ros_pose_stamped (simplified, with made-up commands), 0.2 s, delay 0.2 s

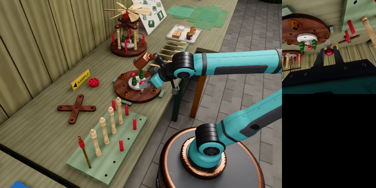R 382 163 145, 70 21 -68, -29 96 0, 28. Camera -76 694 742, 49 -54 -68, -75 -67 0
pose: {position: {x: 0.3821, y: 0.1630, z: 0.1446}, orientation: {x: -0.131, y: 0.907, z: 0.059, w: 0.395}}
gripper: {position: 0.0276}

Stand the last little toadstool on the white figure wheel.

pose: {position: {x: 0.4264, y: 0.1053, z: 0.1357}, orientation: {x: -0.129, y: 0.907, z: 0.054, w: 0.398}}
gripper: {position: 0.0157}
